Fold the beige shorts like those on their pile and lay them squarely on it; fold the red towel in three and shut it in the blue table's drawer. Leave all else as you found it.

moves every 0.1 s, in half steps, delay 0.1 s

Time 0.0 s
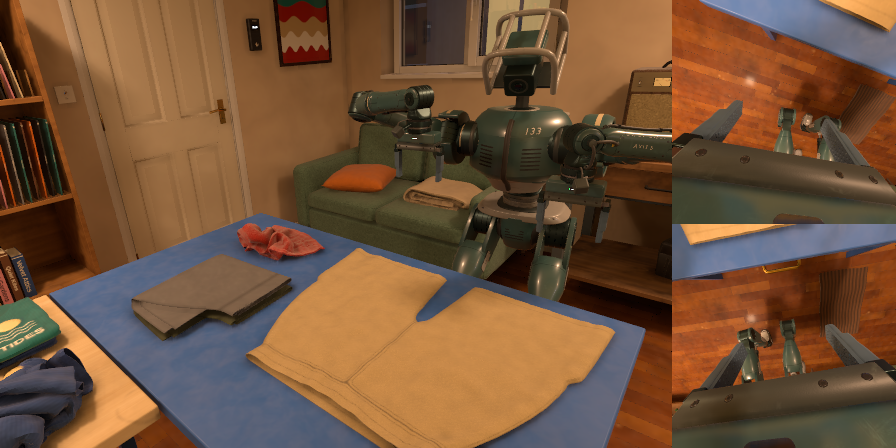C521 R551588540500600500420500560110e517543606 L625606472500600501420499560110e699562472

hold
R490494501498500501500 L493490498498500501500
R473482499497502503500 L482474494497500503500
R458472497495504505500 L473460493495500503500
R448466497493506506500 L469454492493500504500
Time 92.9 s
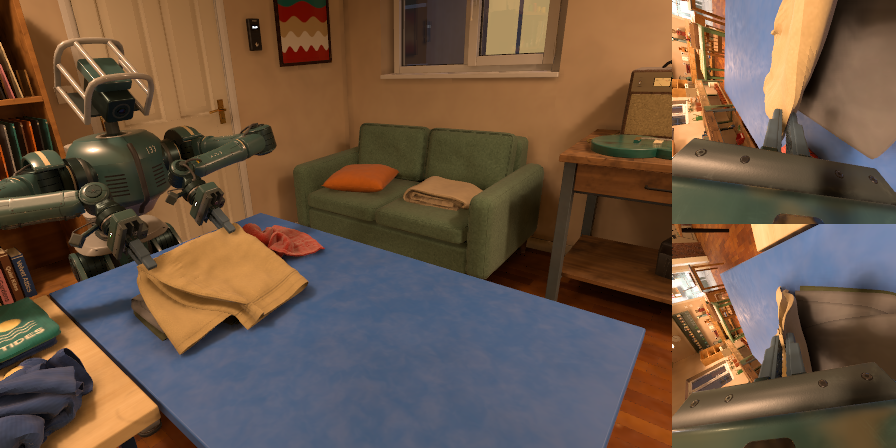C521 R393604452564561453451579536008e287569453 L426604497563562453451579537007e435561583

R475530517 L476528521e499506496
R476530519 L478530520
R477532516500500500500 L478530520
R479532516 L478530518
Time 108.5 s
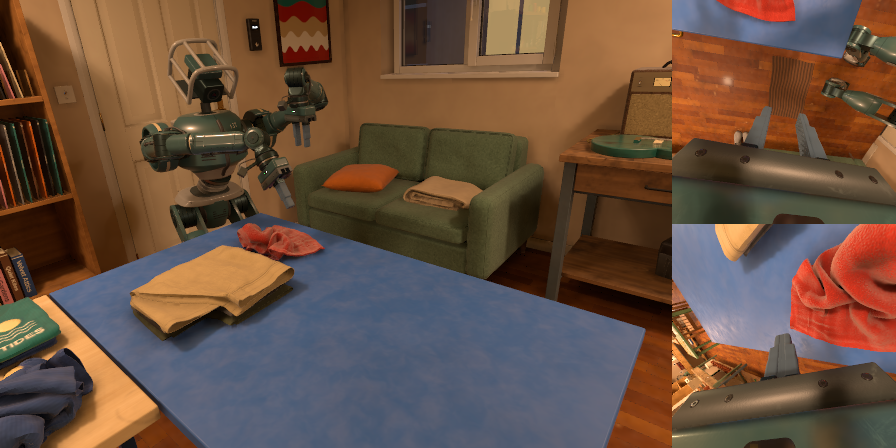C521 R459602533540582458444557560000e365560576 L466574607500600500431500573035e476541677

B501523466
B502525462
B502527459
B502529457
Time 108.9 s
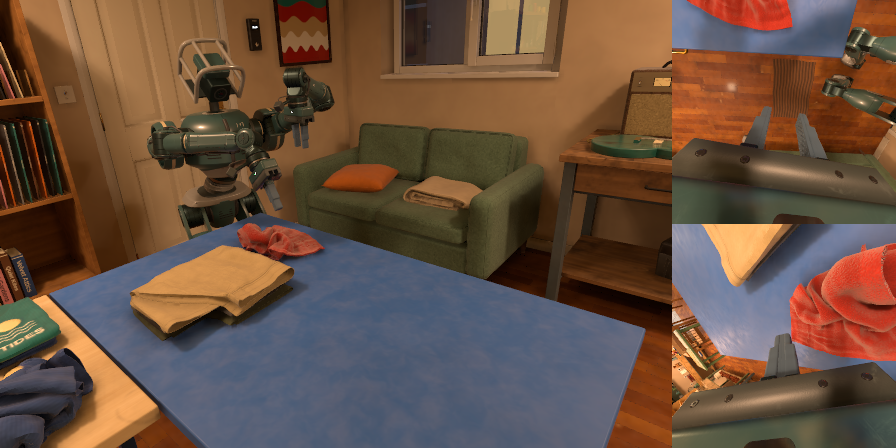C521 R452602530536582455449557564000e362560582 L466573603500600500438500578035e482541671

B502531454
B502532451
B503533449
B503535448
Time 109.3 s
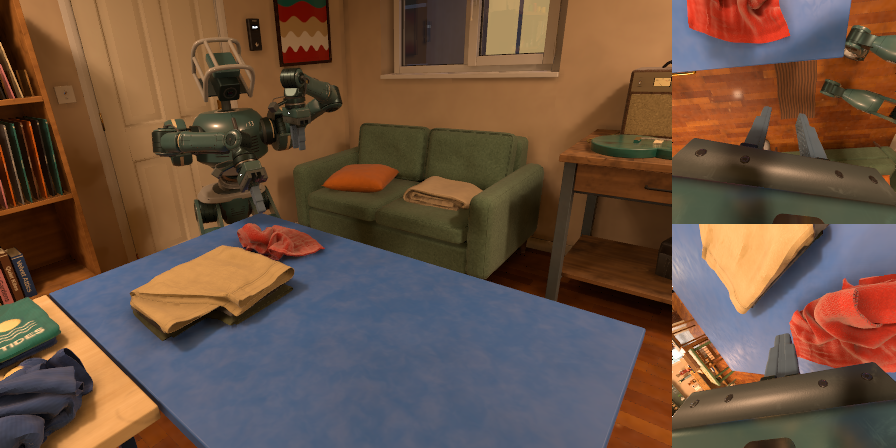C521 R439602526528582450460557571000e358560590 L464573596500600500451500587035e490541662

B503536446
B503537444
B503538443
B503539442
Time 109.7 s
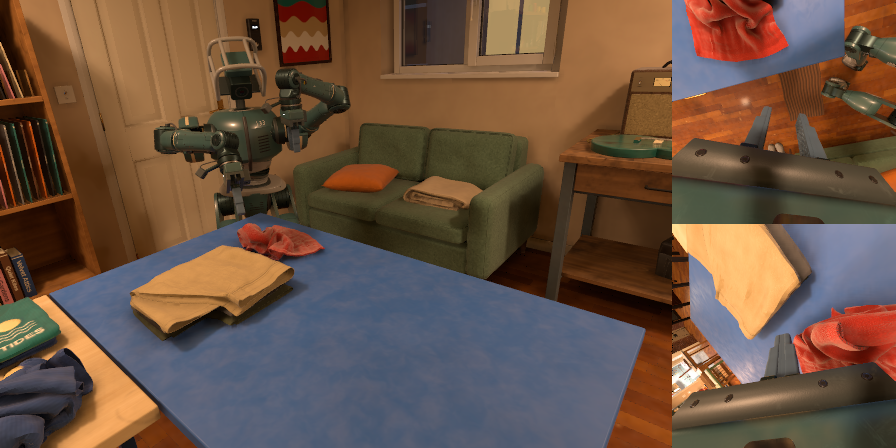C521 R425602524520582446472557577000e356560601 L461573589500600500466500594035e498541650

B503539441
B503539440
B503540440
B504540440
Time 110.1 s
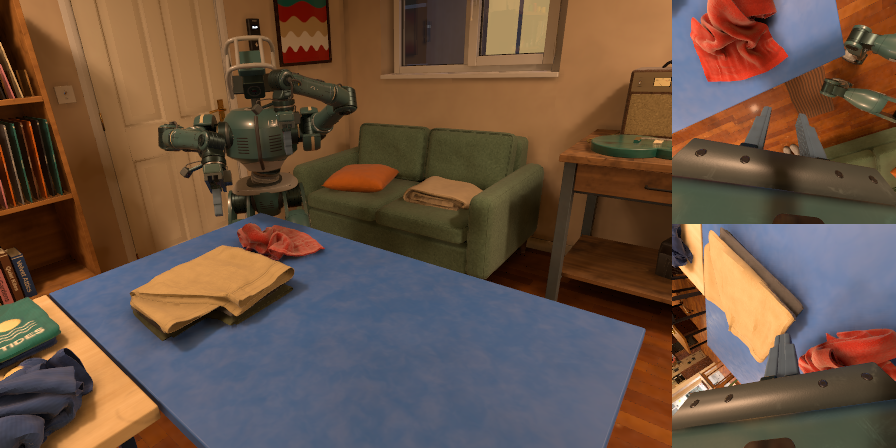C521 R409602524510582443487557581000e355560612 L456573582500600500483500599035e503541635

B504540441
B503539441
B503538442
B503538442
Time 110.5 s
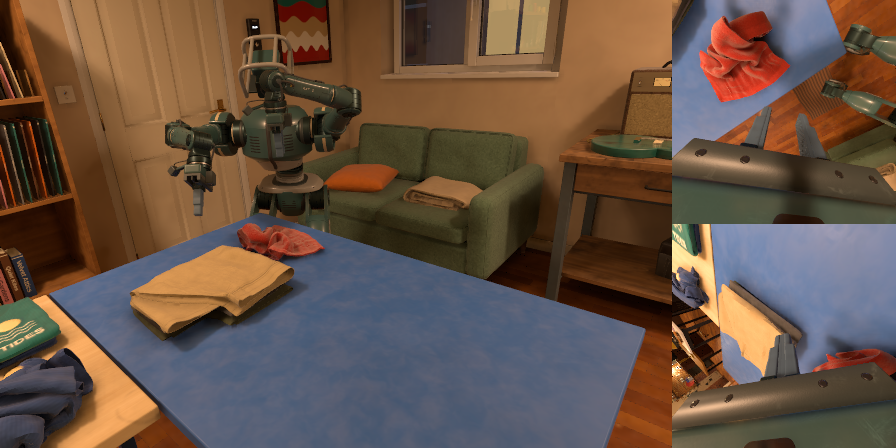C521 R394602528500582443501557582000e357560624 L450574576500600500501500600035e507541620

B503537444
B503536445
B503535447
B503534449
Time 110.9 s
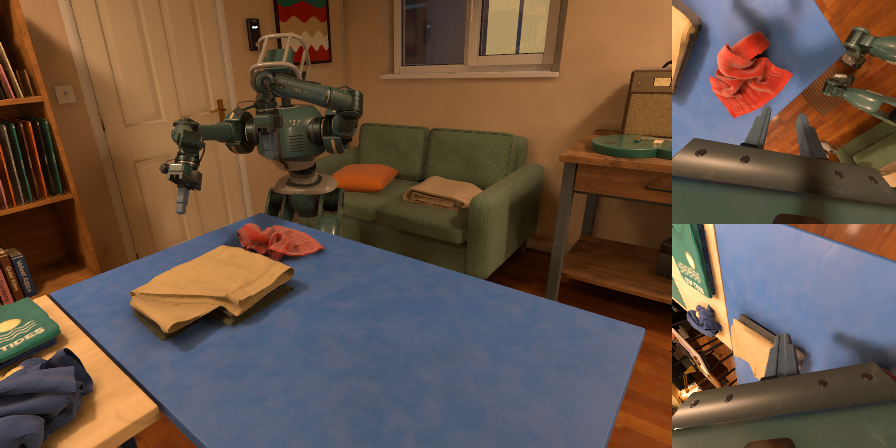C521 R380602533490582443515557580000e360560635 L444573571500600500518500598035e507541605

B502533452
B502531454
B502529456
B502527459
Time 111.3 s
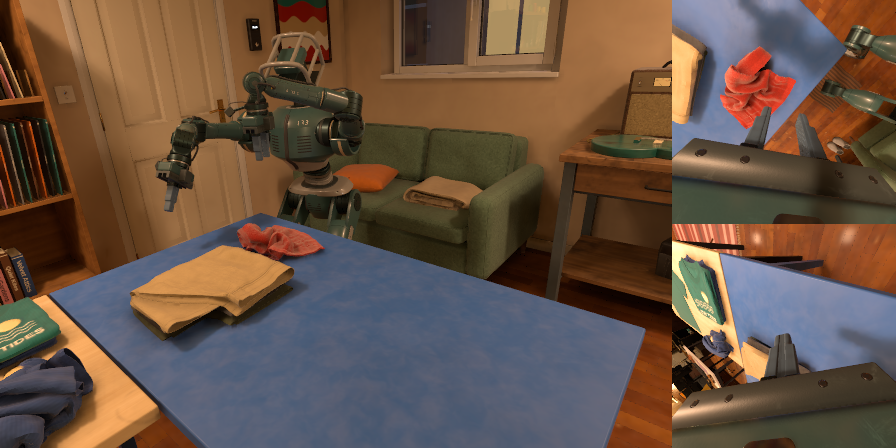C521 R369602540481582446527557577000e364560644 L438573568500600500533500594035e505541592

B502525462
B501523465
B501521468
B501519471
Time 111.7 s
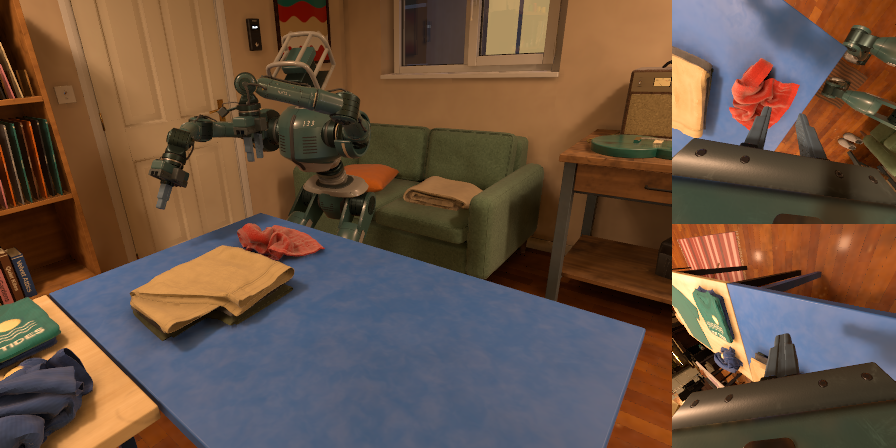C521 R361602547475582448536557573000e368560650 L432574566500600500544500590035e502541582

B501517475
B501514479
B500512483
B500509486
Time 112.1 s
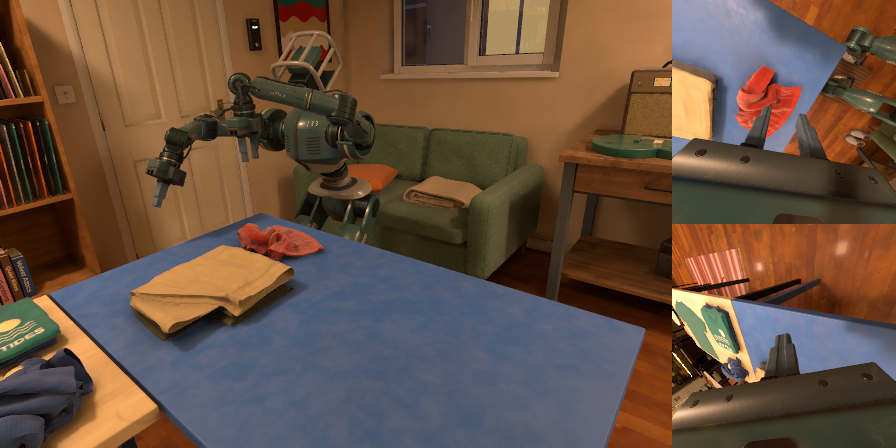C521 R356602551471582450541557571000e371560654 L429574566500600500550500587035e499541576

B500506490
B500504494
hold
B500502499
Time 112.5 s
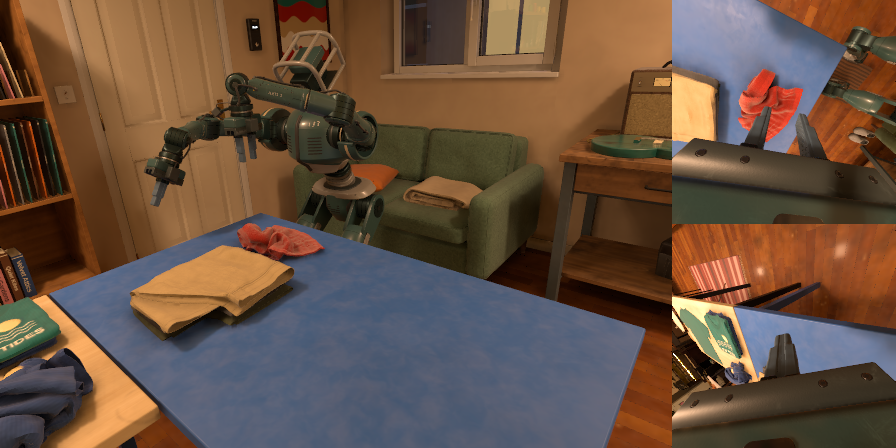C521 R354602554470582451544557569000e373560656 L427574565500600500554500584035e498541573

B501505499
B501510497
B501514496
B501517495
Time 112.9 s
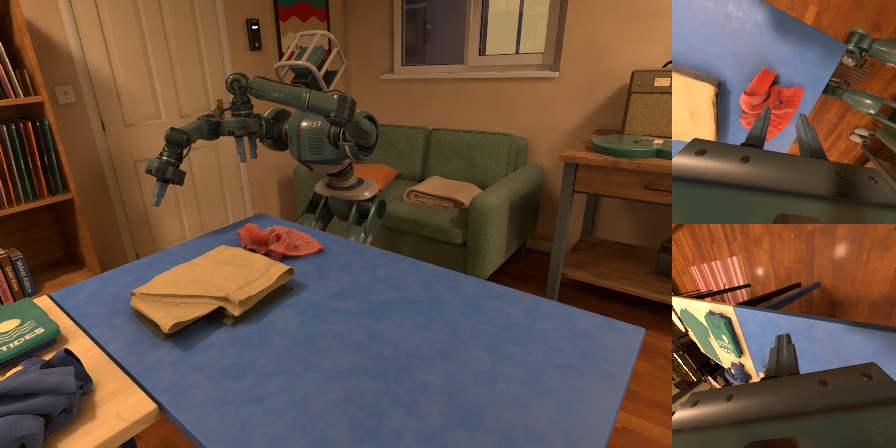C521 R355602553469582451544557569000e374560655 L428573565500600500554500584035e499541572

B501520494
B502524493
B502527493
B502529492
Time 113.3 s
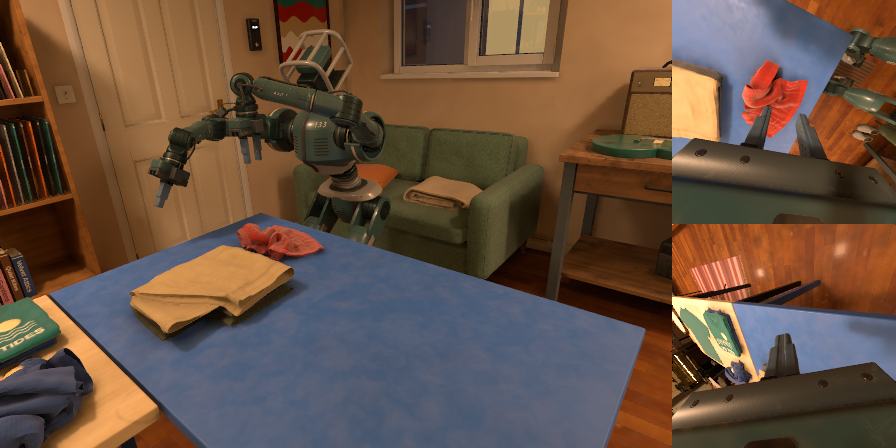C521 R359602550468582452546557568000e380560651 L433573559500600500555500583035e504541566

B502531491
B502534490
B503536490
B503537489
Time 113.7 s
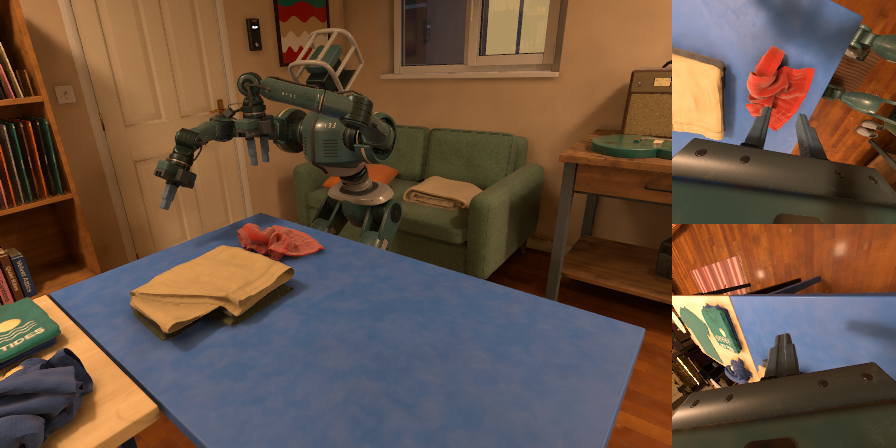C521 R365602545467582453547557567000e390560644 L439573553500600500557500582035e511541556

B503537489
B503538489
B503539489
B503538489
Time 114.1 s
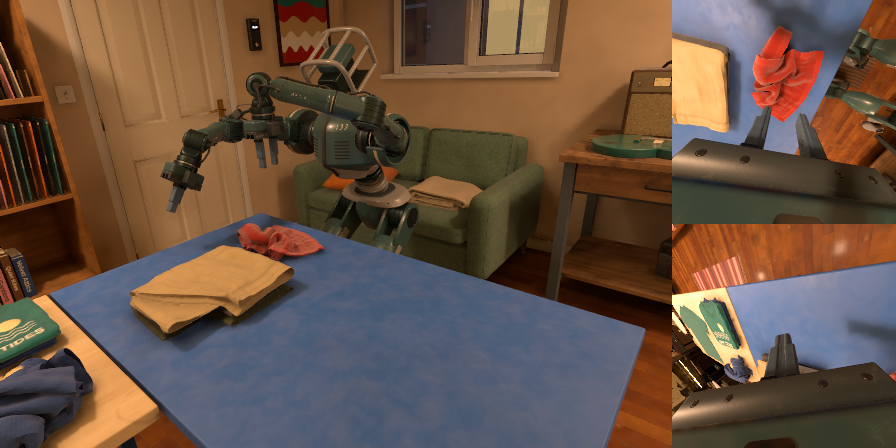C521 R374602537466582454550557565000e401560636 L448573542500600500560500580035e519541544

B502537489
B502537489
B503536489
B503534490
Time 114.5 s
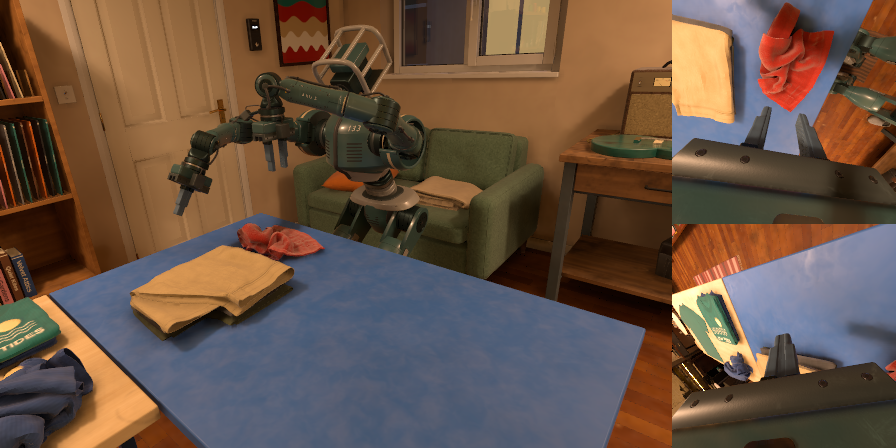C521 R381602529464582455552557563000e412560628 L455573532500600500563500578035e527541532

B502531491
B502529492
B502526493
B502524493
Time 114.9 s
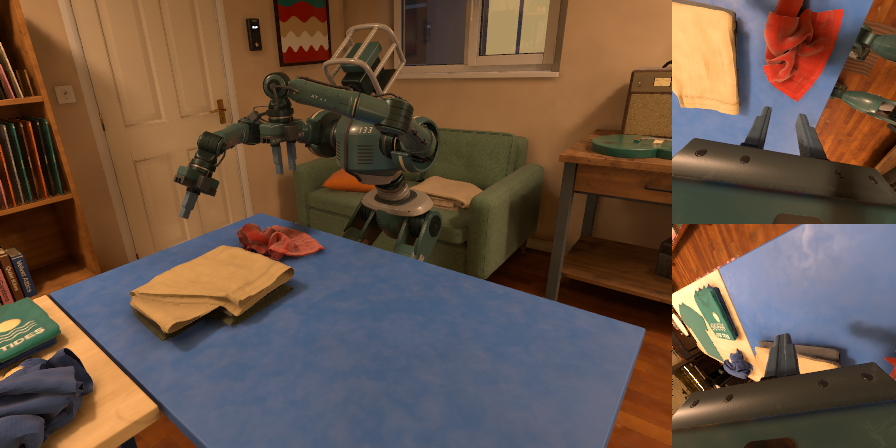C521 R387602523463582456554557562000e421560621 L461573524500600500565500576035e533541521

B501521494
B501517495
B501513496
B501510497
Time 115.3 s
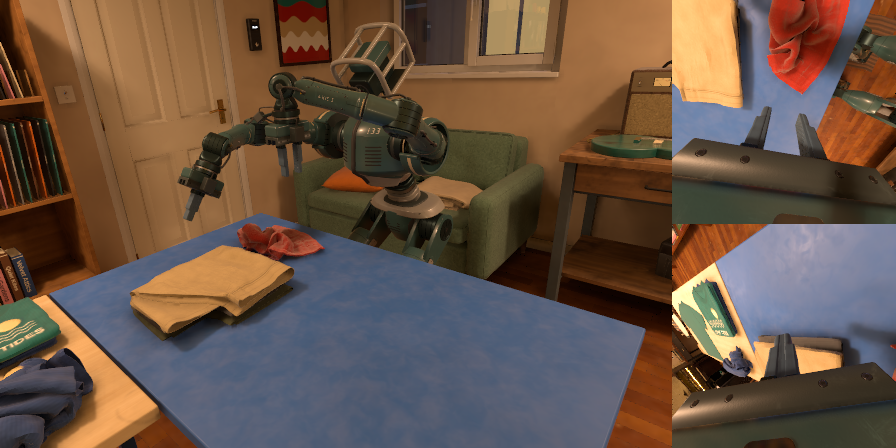C521 R391602519462582457555557561000e426560616 L465574518500600500566500575035e537541514

B500506498
hold
hold
hold
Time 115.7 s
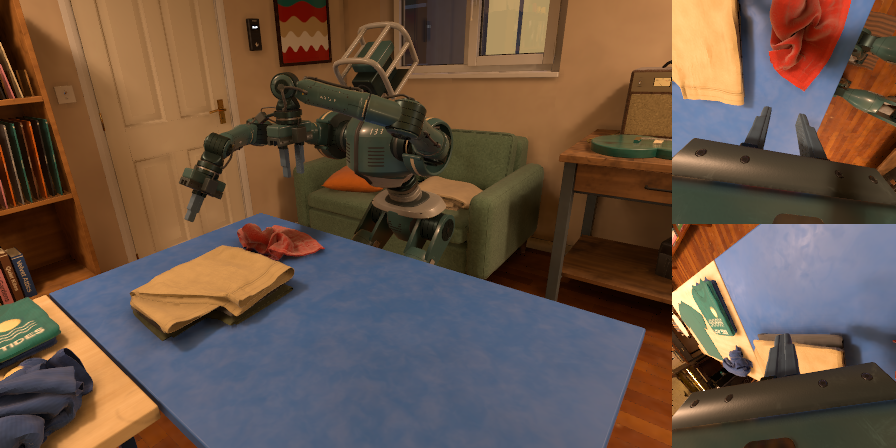C521 R392602517462582457555557561000e428560614 L467573516500600500567500574035e538541512

hold
R514500515503498497536 L503512503500502500500
R529500532509498494500 L504524507500506500500
R536500542512498491500 L504532509500508500500
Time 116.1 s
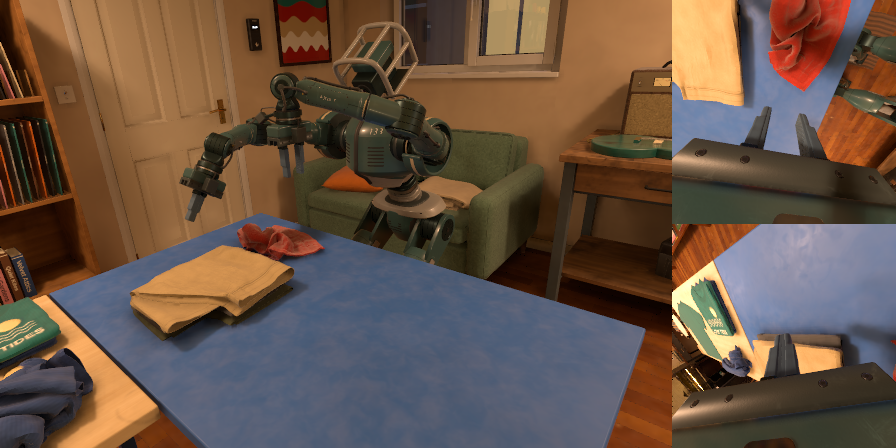C521 R394602518463583458555556561002e427559615 L467574517500600500567500574035e538541512

R541502547513496488500 L504536509500510500500
R544502550513496488500 L507540511500510500500
R549502553515496488500 L507544511500510500500
R552504557517494487500 L507546513500512500500
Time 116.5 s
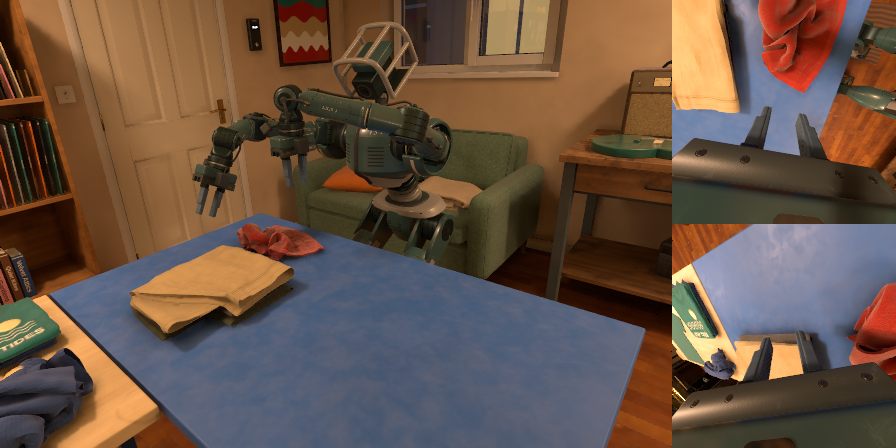C521 R402602528470589465557546568036e424557623 L468582519500600500572500569035e540545509

R553504559517494485500 L507548513500512500500
R553504559519496485500 L507548513500512500500e510514491
R553504559519496485500 L508550514500512500500
R553506559517494485500 L508550514500512500500
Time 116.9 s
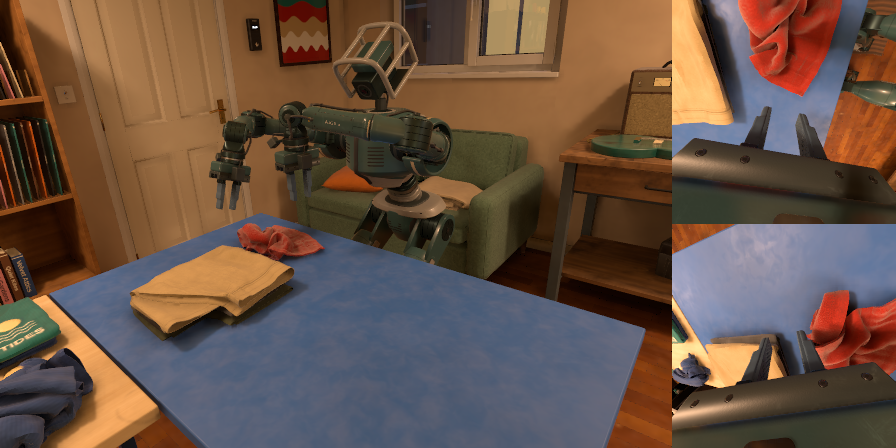C521 R414603541480595476559532575036e421555629 L469593521500600500578500562035e542550506

R553510559517494487500 L507550513502514499500
R552518557516496490500 L507550513500514500500
R549524553514496490500 L507548513500512500500
R545532552512496491500e492504523 L507546513500510500500
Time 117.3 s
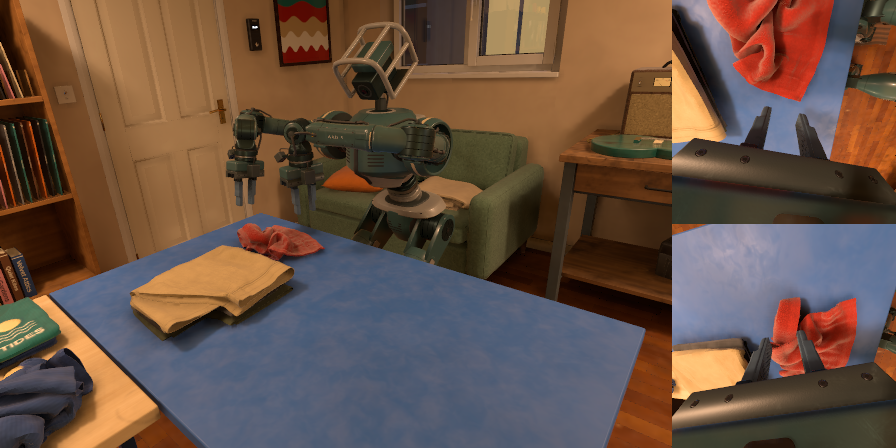C521 R425605554489599487558517580036e419555635 L471604524500600500584500554035e543555504

R542538549512498491500 L507544513500510500500
R538540544510498491500 L507542511500510500500
R535540538511498493500 L505538511500510500500
R530536536509498494500 L504532509500508500500
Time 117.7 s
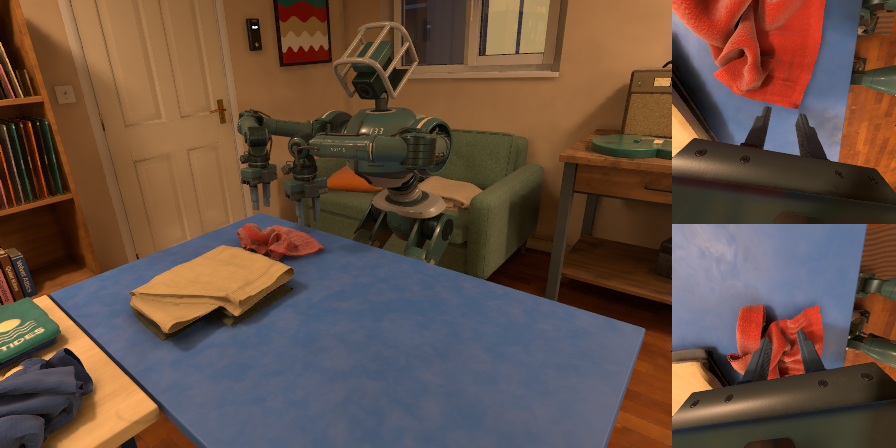C521 R434613564496600495557507582036e417557640 L473613527500600500588500547035e544559503

R526530528507498494500 L504526507500508500500
R515518517505498497500 L503516503
L502506501
R500502500
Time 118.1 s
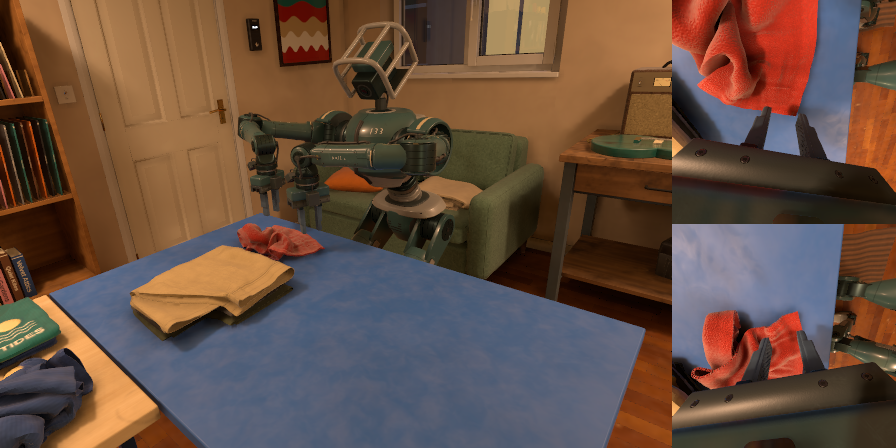C521 R440619571500600500556500583036e416560642 L474619529500600500591500542035e544562503

hold
hold
hold
R503524503500500500497 L500524500500500500497e498502501
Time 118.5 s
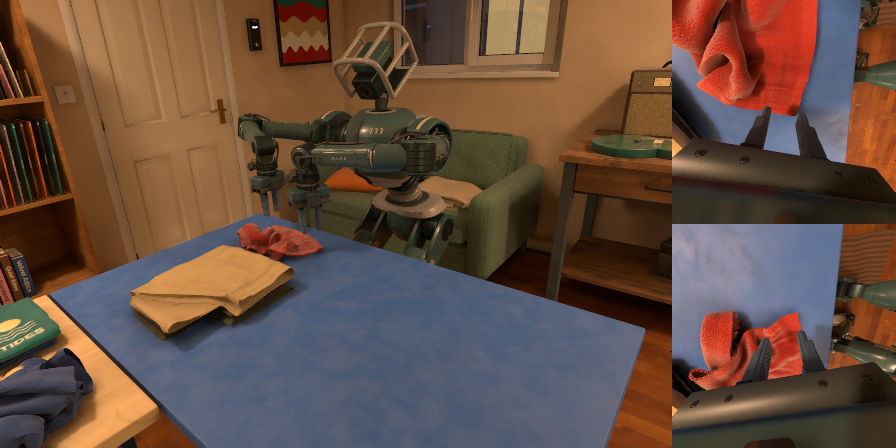C521 R440619571500600500555500583036e416560641 L474619529500600500591500542035e544562503

R504548507 L502548499
R502550506 L502550499
R501540502 L502540499
R500532500 L501532502
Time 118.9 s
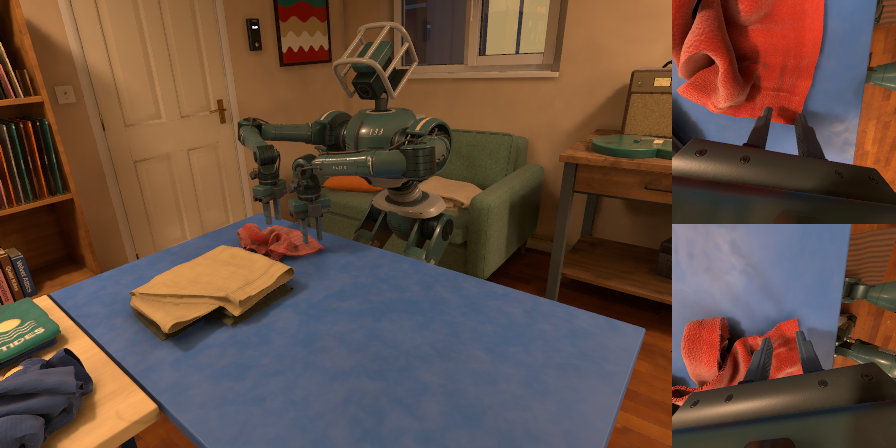C521 R440627572500600500555500583033e415563642 L474627529500600500591500542032e544565502

R502526499 L500526500
R500520500 L500520500
R500516500 L500516500
R500512500 L500512500
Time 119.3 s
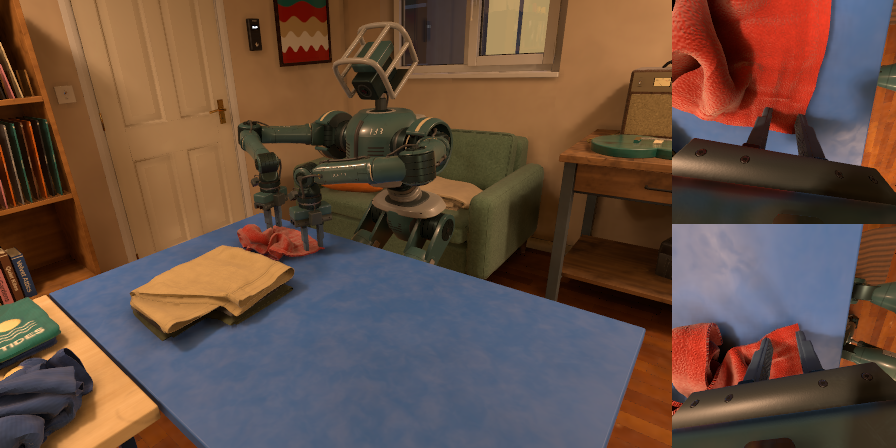C521 R440633572500600500555500583033e415566641 L474633529500600500591500542032e543568502

R500510500 L500510500
R500512500 L500514500
R500514500 L500516500
hold
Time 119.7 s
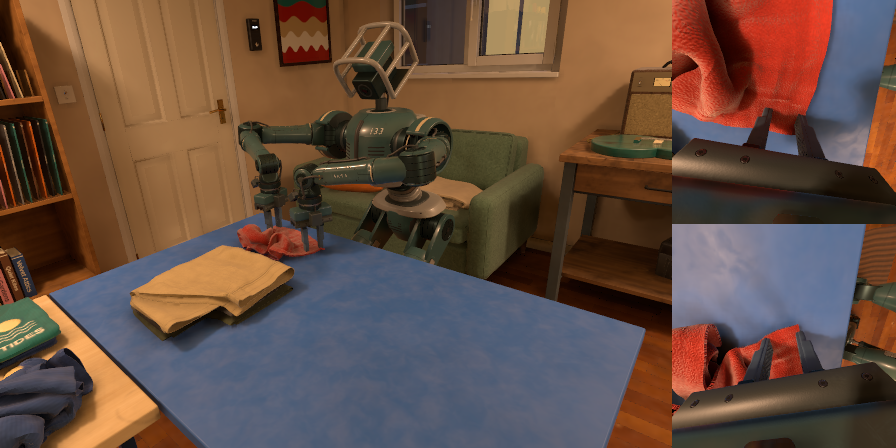C521 R440634572500600500556500583033e415567641 L474634529500600499591501543032e543568502

hold
R500514500500500500495 L500516500502500499495
L498516501
R498514499
hold
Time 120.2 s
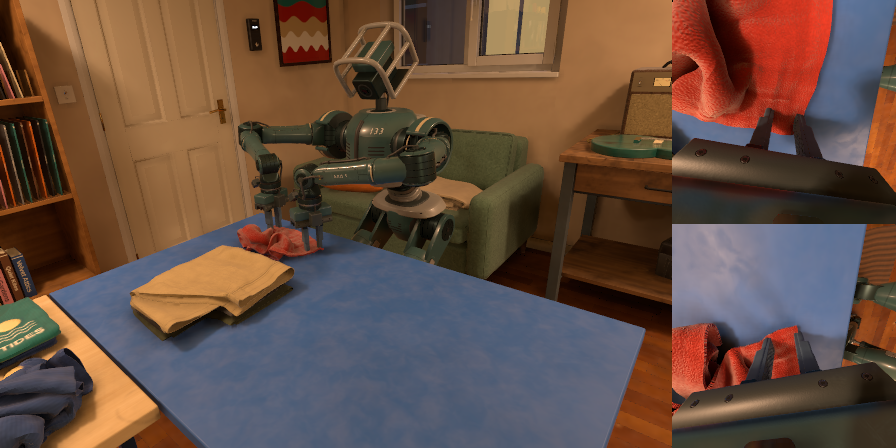C521 R441634571499600499556501583029e415567641 L474634529499600500591501543028e543569502

R498514501501500498494 L499516498499500498495
R498514499 L498516499
R498514501502500499500
hold
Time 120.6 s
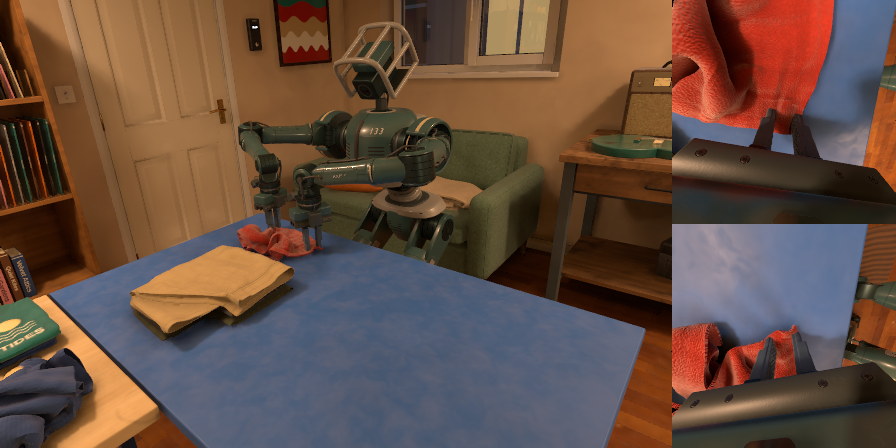C521 R440634571500600499556501583023e415567641 L474634529500600499590500543023e543569502

R498514501502500499495 L499516498502500499495
R498514499
L499516498
hold
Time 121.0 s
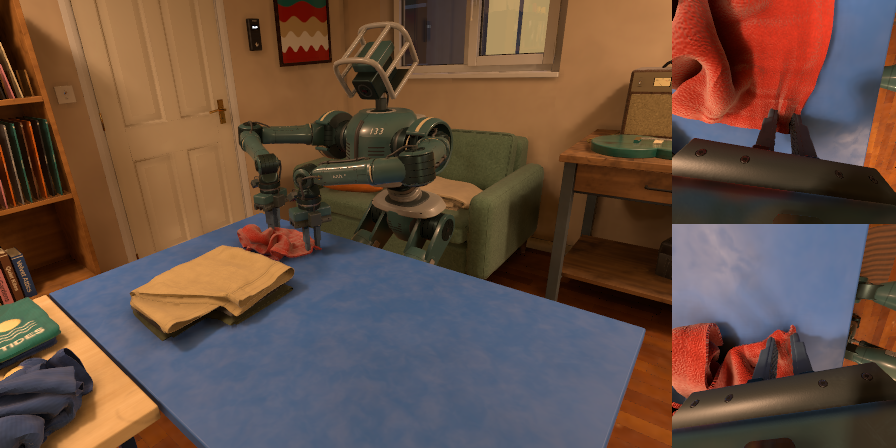C521 R440634571500600499556501583018e415567641 L474634529500600500591500543019e543569502

R498514501502500499495 L499516498499500498494
hold
R498514501 L499516498
hold
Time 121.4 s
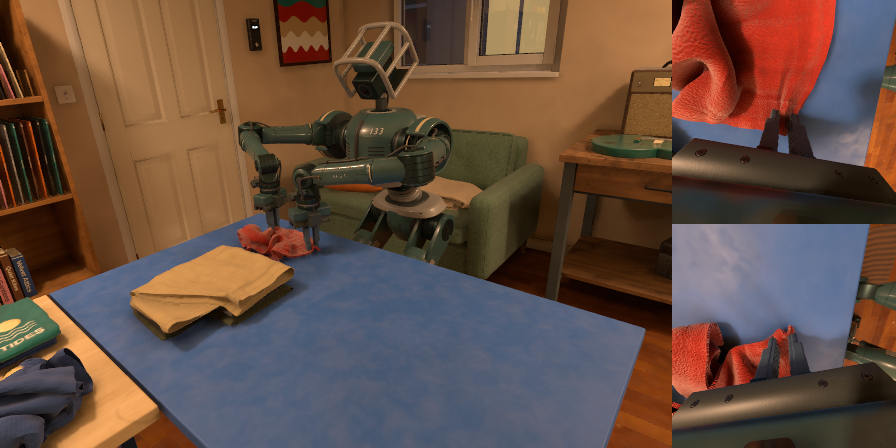C521 R440634571500600499556501583014e415567641 L473634529500600500590500543013e543569502

R498514501502500499493 L499516498502500499494
R498514501502500499493 L499516498502500499494
R498514501
L502516499499500498500
hold
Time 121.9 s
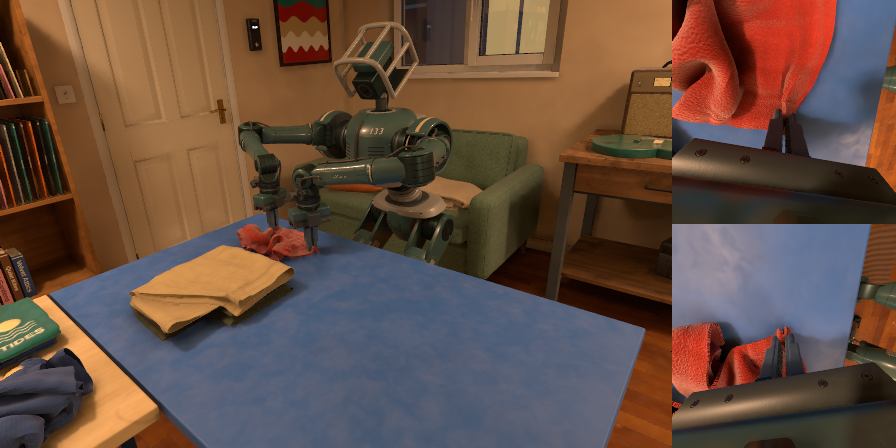C521 R440634571500600499555501583006e415567641 L473634529499600500591501542006e543569502

hold
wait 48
R499500502502504499500 L502502499501496498500
R499486502502506499500 L504488499501494498500
R498472501500508500490 L503472497500492500500
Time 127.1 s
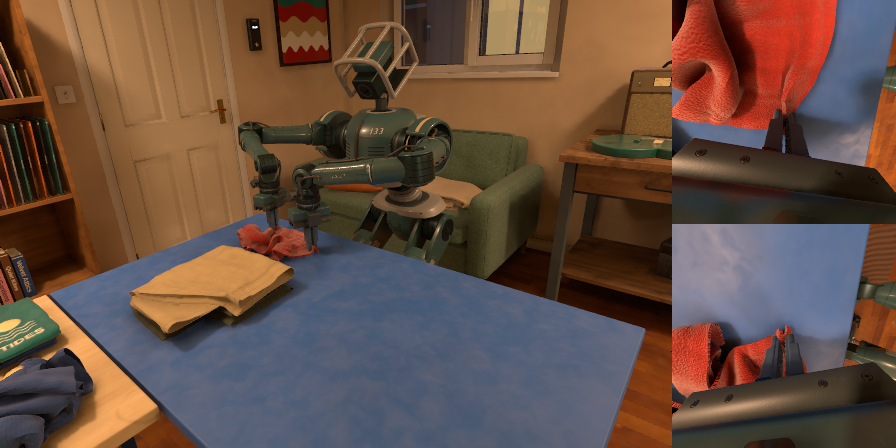C521 R440633571500600500556500583006e415567641 L473633529500600500590500543005e543569502

R500460500500508500500e502474501 L504460499500492500500
R500456500500510500500 L502456499500492500500
R500454500500512500500 L501456498500490500500e501470504
R498452501500512500500 L502454499500490500500
